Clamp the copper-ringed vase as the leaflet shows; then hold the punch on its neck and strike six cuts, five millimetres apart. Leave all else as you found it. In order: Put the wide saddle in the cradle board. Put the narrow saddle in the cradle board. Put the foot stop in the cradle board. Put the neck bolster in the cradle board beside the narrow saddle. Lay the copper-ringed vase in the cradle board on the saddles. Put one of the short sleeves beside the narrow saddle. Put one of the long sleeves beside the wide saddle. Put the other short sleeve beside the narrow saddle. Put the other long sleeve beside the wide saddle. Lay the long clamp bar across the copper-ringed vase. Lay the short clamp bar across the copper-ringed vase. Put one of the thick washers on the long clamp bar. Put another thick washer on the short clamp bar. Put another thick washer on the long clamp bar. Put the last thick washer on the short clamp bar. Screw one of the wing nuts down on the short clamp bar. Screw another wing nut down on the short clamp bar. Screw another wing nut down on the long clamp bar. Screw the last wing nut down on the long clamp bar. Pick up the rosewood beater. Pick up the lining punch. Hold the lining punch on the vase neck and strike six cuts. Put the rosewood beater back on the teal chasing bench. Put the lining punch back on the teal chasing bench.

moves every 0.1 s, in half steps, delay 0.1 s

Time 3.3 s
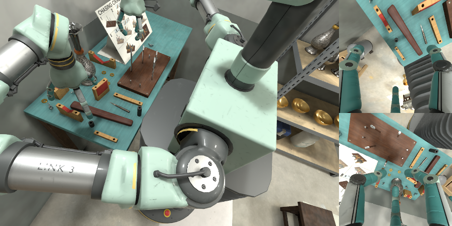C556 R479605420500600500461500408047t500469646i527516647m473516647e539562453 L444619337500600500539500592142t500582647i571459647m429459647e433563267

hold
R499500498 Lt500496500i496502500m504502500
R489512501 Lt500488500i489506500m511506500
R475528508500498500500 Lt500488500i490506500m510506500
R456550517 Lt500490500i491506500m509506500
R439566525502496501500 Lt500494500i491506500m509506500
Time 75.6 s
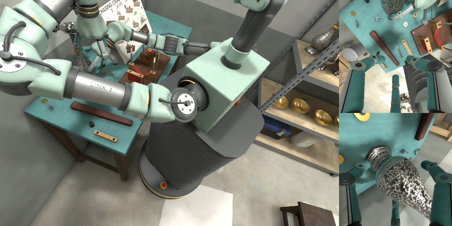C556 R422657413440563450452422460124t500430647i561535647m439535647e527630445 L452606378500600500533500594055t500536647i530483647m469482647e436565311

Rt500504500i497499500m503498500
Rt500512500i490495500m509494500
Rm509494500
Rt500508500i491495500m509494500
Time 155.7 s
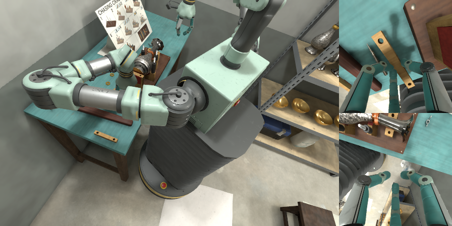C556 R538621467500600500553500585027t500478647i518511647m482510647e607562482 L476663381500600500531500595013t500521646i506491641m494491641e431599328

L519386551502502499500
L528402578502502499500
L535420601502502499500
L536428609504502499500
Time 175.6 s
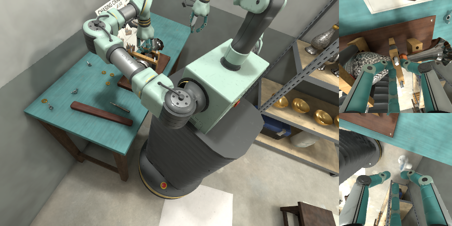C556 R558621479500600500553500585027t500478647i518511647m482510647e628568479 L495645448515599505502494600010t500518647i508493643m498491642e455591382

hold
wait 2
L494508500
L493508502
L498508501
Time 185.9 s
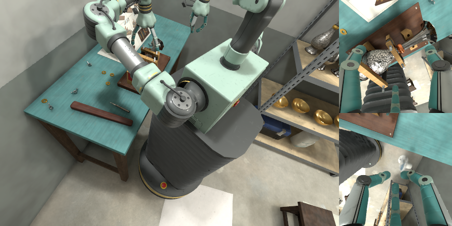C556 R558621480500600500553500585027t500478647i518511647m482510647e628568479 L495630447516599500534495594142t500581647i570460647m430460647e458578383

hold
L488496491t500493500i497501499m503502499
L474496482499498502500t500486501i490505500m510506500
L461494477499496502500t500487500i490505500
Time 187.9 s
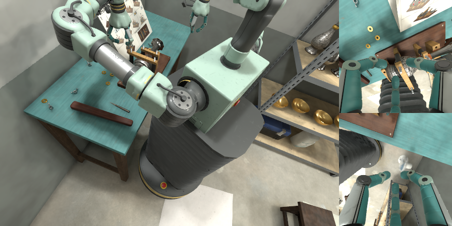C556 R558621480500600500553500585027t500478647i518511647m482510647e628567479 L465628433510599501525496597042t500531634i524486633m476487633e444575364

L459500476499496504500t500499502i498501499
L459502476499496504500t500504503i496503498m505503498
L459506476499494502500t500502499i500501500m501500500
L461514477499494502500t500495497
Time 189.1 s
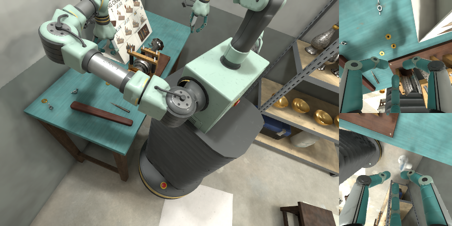C556 R558621480500600500553500585027t500478647i518511647m482510647e628567479 L449639425505600501517498599034t500525633i522488633m479488632e438580354

L499544496499496502500
L501546496499496502500
L499546496499496502500
L501546498501496502500
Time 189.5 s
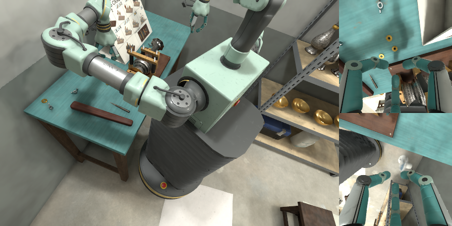C556 R558621480500600500553500585027t500478647i518511647m482510647e628567479 L449647425503600500514499599034t500525633i522488633m479488632e438585354

L501546496499496502500
L501544498501496502500
L501546496499496502500
L501544498499496502500e501538504
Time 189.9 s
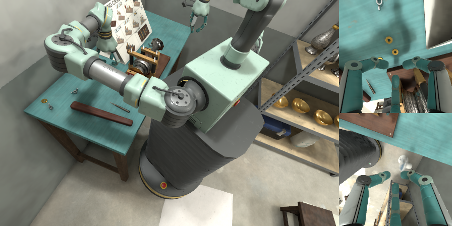C556 R558621480500600500553500585027t500478647i518511647m482510647e628567479 L448656425502600500512499599034t500525633i522488633m479488632e438590355

L501546496499496502500
L501544498499496502500
L501542498501496502500
L501528498
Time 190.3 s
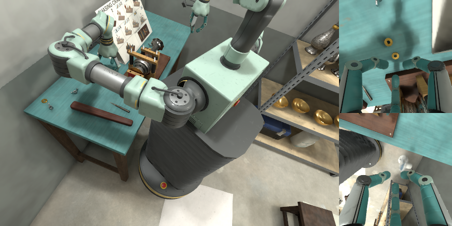C556 R558621480500600500553500585027t500478647i518511647m482510647e628568479 L449664425501600500510500600034t500525633i522488633m479488632e438596355

hold
hold
hold
L501518496499500502500
L499536496
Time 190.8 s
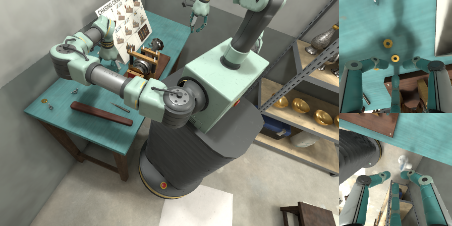C556 R558621480500600500553500585027t500478647i518511647m482510647e628568479 L449667425500600500509500600034t500525633i522488633m479488632e438598355

L502554494
L499554496
L501546496
L501534498
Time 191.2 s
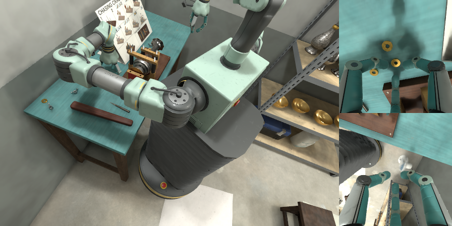C556 R558621480500600500553500585027t500478647i518511647m482510647e628568479 L449674425500600500509500600034t500525633i522488633m479488632e438602356

L501518498
hold
hold
hold
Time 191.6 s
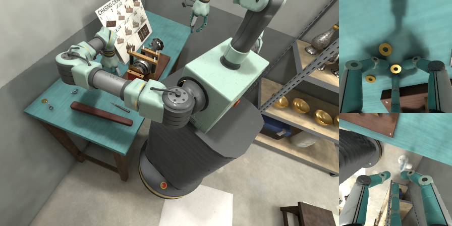C556 R558621480500600500553500585027t500478647i518511647m482510647e628568479 L449679425499600500509500600034t500525633i522488633m479488632e438605356

Lt500495500i496502500m504502500
hold
Li496502500m504502500
Lt500497500i496502500m504503500
Lt500497500i496502500m504503500
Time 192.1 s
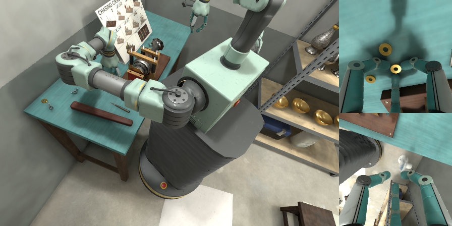C556 R558621480500600500553500585027t500478647i518511647m482510647e628568479 L448679425499600500509500600026t500520633i519490633m482489632e438605356

Lt500497500i496502500m504503500
Lt500499500i496502500m502501500
Lt500500499i498501499m502501499
Lt500498498i496502497m505502497
L501500498m504502497
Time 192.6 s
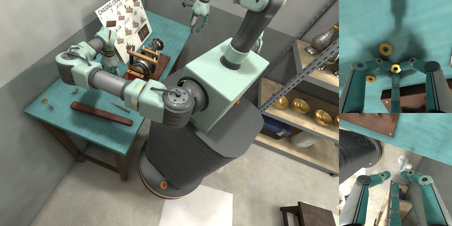C556 R558621480500600500553500585027t500478647i518511647m482510647e628568479 L448679424499600500509500600020t500519633i515491633m485491633e438605356

Li498501498m503502498
hold
Li497502498m503502498
Lm504503498
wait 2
L501496498
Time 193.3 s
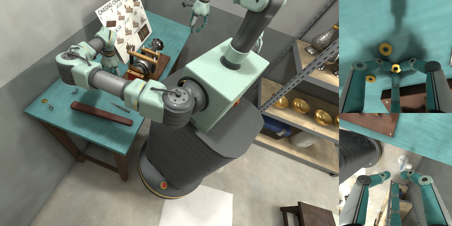C556 R558621480500600500553500585027t500478647i518511647m482510647e628568479 L448679425499600500509500600019t500518632i515492632m486492632e438605356

L501492498
L501488498
L501482496
L501468496
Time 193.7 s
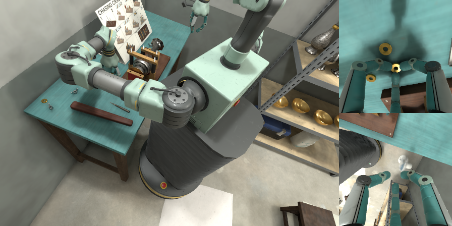C556 R558621480500600500553500585027t500478647i518511647m482510647e628568479 L448678425499600500509500600019t500518632i515492632m486492632e438605356

L501450496500502500500
L501424498500508500500
L501400498500514500500
L509382498500522500500
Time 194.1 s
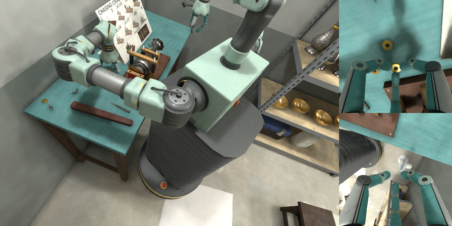C556 R558621480500600500553500585027t500478647i518511647m482510647e628568479 L449669425499600500511500599019t500518632i515492632m486492632e438600356

L518376501500528500500
L544382506499534498500
L565392512499534498500
L585402515498534499500
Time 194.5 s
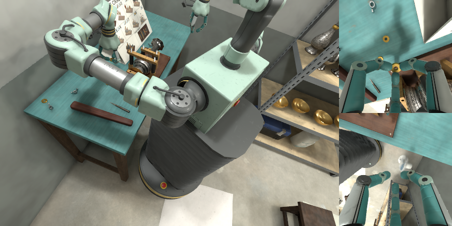C556 R558621480500600500553500585027t500478647i518511647m482510647e628568479 L453649425500600500527500596018t500518632i515492632m486492632e438587356

L593408517500532500500
L593414515500532500500
L586422513501528498500
L566450510498522499500m503503497
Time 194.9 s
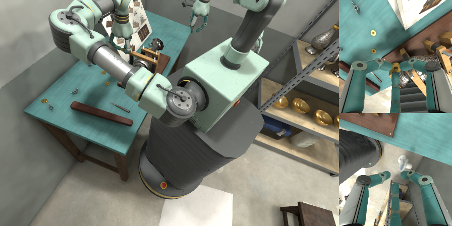C556 R558621480500600500553500585027t500478647i518511647m482510647e628568479 L468634429500600500545500589018t500518632i515492632m486492632e443576362

L544478506500516500500
L522498502
L509502498501504498500
hold
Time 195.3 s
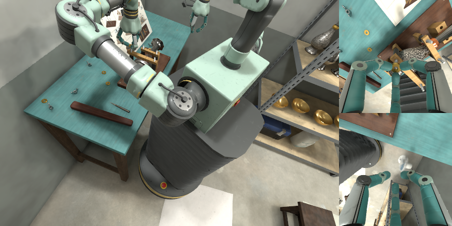C556 R558621480500600500553500585027t500478647i518511647m482510647e628567479 L475630430499600499553501585019t500519632i515492632m486492632e447572366

hold
hold
L501504496502500499500
L502510494504500499500
L500514494
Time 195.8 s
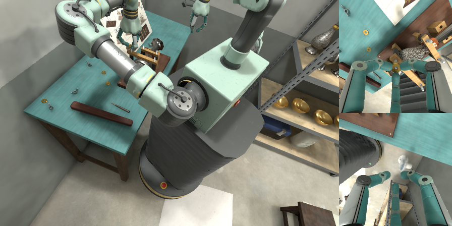C556 R558621480500600500553500585027t500478647i518511647m482510647e628567479 L475630430500600499553500585019t500519632i515492632m486492632e446572366

L499514496
L499516498502500501500
L501518498e496524505
L501520496
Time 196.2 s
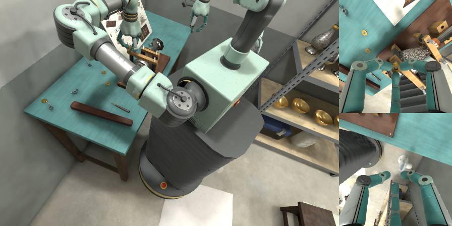C556 R558621480500600500553500585027t500478647i518511647m482510647e628567479 L475633430501600501553499585019t500519632i515492632m486492632e445574365

L501520496
L501514496
Lt500497498i498502499m502503498
L501500498
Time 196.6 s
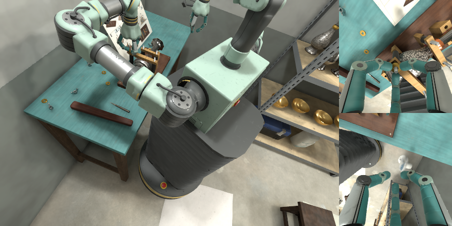C556 R558621480500600500553500585027t500478647i518511647m482510647e628567479 L475637430501600502553498585019t500519632i515492632m486492632e444578365

hold
hold
Lt500498499i499501499m501501499
Lt500500501i499500500m500499500
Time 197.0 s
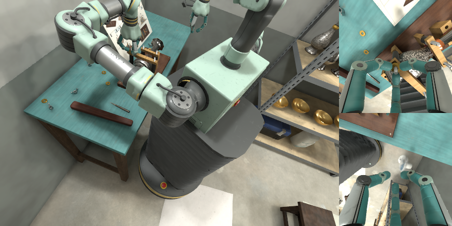C556 R558621480500600500553500585027t500478647i518511647m482510647e628567479 L475637430500600502553498585019t500518632i515492632m485493632e444578365

Lt500502500i501499500m499499500
Lt500503500i503498500m497498500
Lt500506500i506497500m494497500
Li505497500m494496500
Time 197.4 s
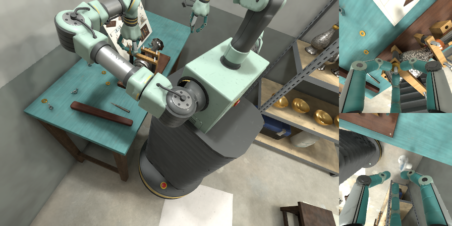C556 R558621480500600500553500585027t500478647i518511647m482510647e628567479 L475637430500600502553498585021t500520632i516492632m485492632e444578365

Li504497500m496497501
hold
hold
hold
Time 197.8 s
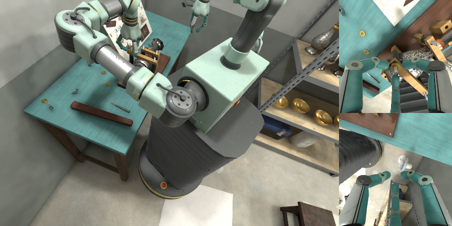C556 R558621480500600500553500585027t500478647i518511647m482510647e628567479 L475637430500600502553498585033t500525633i521488632m479488633e444578365

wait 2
L501476496
L498458493500498500500m499499500
L482456483500496500500
L463478469500494500500
L442518453500490500500
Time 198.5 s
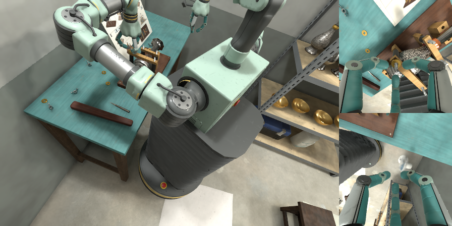C556 R558621480500600500553500585027t500478647i518511647m482510647e628567479 L475632429500600502552498585034t500525633i522488632m478488633e445575364

L428552443500488500500
L420576437498486499500
L418584436498486499500
L420584437498486501500
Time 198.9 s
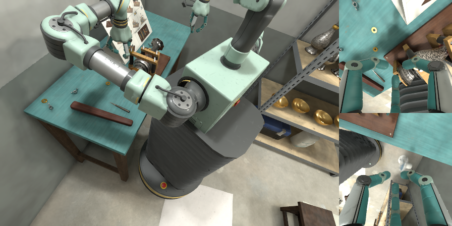C556 R558621480500600500553500585027t500478647i518511647m482510647e628567479 L464639421500600501547499588034t500525633i522488632m478487633e439579354

L424586438499486502500
L432588444499486502500
L444588454500486500500
L465580470498490499500
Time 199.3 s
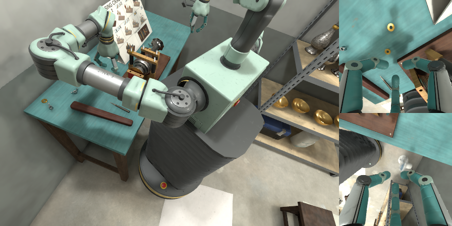C556 R558621480500600500553500585027t500478647i518511647m482510647e628568479 L451653411500600501539499592034t500525633i522488632m478487633e434588343

L484566483498492499500
L497540495
L501518498
hold
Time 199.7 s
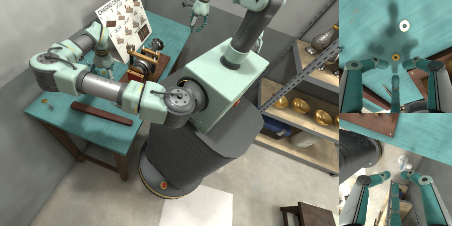C556 R558621480500600500553500585027t500478647i518511647m482510647e628568479 L446666408501600499535500594034t500525633i522488632m478487633e433595339

hold
hold
L501518496502500501500
L501538496
L501554496
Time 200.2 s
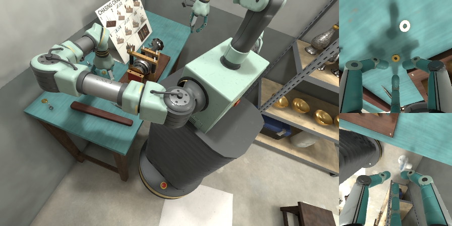C556 R558621480500600500553500585027t500478647i518511647m482510647e628567479 L446667408500600500534500594034t500525633i522488632m478487633e433596340

L501554498
L501546498
L501534498
L501520498
